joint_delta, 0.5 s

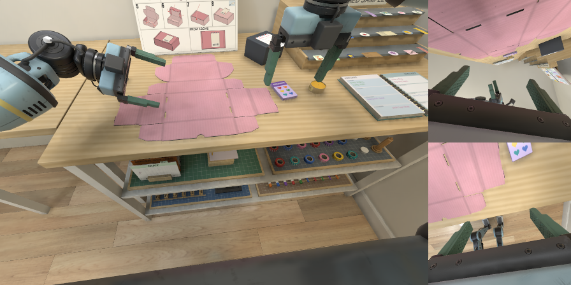R joints 150 41 -98 93 109 -97 52, 544 -224 952, 0 0 -100, 0 -100 0, 110. L joints 112 38 -70 75 -45 62 -97, 633 96 902, 2 -92 -39, 86 -19 47, 110. Torso joints 269. Base. Camera 228 -8 1161, 59 -7 -80, -11 -99 0

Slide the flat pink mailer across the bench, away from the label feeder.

R499500500500500501500500 L617367393398315656279500 B500500500
